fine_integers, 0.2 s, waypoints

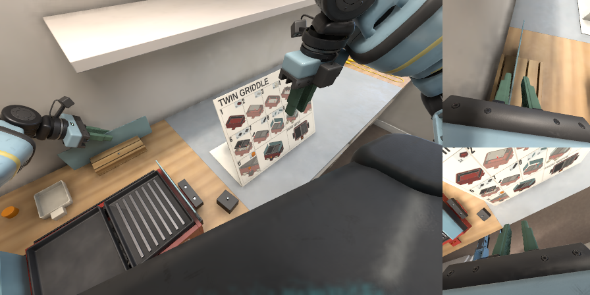R 359 -327 292, 1 0 -100, 0 -100 0, 21. L 697 150 91, 22 -67 -71, -97 -25 -6, 21. Base. Head -25 50. Camera 131 -33 547, 58 -27 -77, -42 -91 0
35870,-32716,29243,-31400,6,-116,2091,69736,15024,9097,20153,-15989,8870,2091,0,0,0,-4356,8757

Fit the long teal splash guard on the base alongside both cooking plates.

35849,-32709,29274,-31395,13,-138,2091,69745,15008,9098,20160,-15996,8874,2091,0,19,1,-4332,8757
